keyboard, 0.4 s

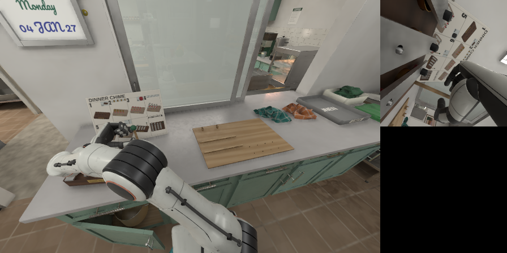R -305 479 512, 86 21 46, -46 -7 89, 27, tips 24 33 154, 23 100 156, 9 62 106, -14 57 94, -31 55 85. Base. Camera 1563, 0 64 77, 100 0 0

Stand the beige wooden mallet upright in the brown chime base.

> a40 r23 s22 x1
